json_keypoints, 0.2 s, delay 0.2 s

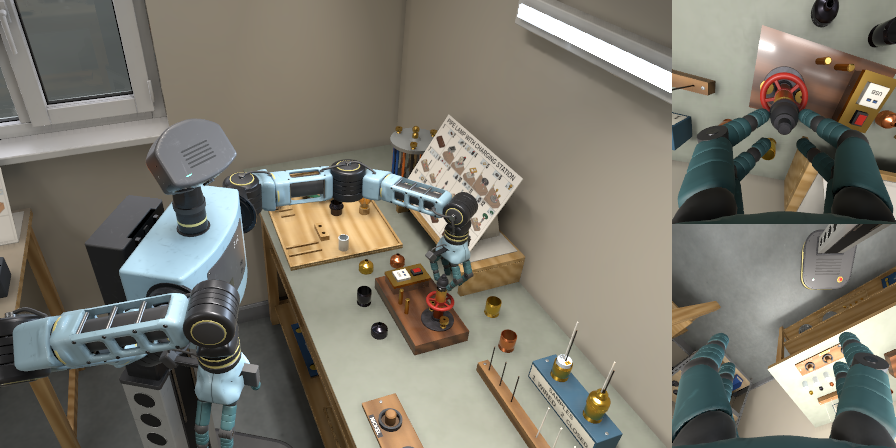R 271 -390 424, 0 0 -100, 0 100 0, 112, tips 19 -66 131, 19 66 131, -19 66 131, -19 -66 131. L 603 275 180, 0 0 -100, -71 70 0, 29, tips 18 23 131, 19 -23 131, -19 -23 131, -19 22 131. Base. Camera 531 -869 1175, -16 79 -59, 98 20 0
{"right": {"points": [271.1, -389.9, 544.5, 271.0, -455.5, 424.4, 270.8, -323.8, 424.6], "thumb": [18.6, -65.9, 131.2], "index": [18.6, 65.7, 131.2], "middle": [-18.6, 65.7, 131.2], "ring": [-18.6, -65.7, 131.2]}, "left": {"points": [603.1, 274.9, 299.6, 585.1, 292.2, 179.7, 620.3, 257.6, 179.6], "thumb": [18.3, 22.7, 131.2], "index": [18.6, -22.8, 131.0], "middle": [-18.6, -22.6, 130.9], "ring": [-18.6, 22.4, 130.7]}, "base": [0.0, 0.0, 0.000]}

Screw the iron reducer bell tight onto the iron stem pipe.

{"right": {"points": [271.1, -389.8, 544.5, 271.0, -455.6, 424.4, 270.9, -323.9, 424.5]}, "left": {"points": [607.6, 264.1, 299.0, 604.6, 280.3, 179.0, 611.3, 248.4, 178.9], "thumb": [18.4, 16.4, 129.6], "index": [18.6, -15.8, 129.5], "middle": [-18.6, -15.1, 129.9], "ring": [-18.6, 16.6, 129.7]}, "base": [0.1, 0.1, 0.000]}
